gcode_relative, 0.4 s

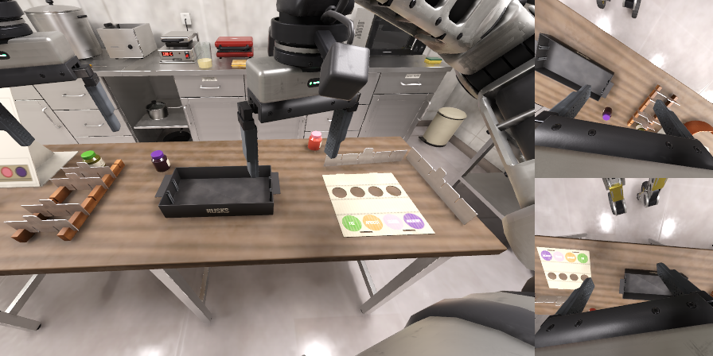R 310 -140 1162, 0 0 -100, 0 100 0, 110. L 486 167 1171, 0 0 -100, 0 100 0, 110. Base. Head -20 44. Camera 116 -28 1335, 67 -25 -70, -34 -94 0

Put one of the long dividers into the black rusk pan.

M100 (base) 54.0 -0.2 -0.9
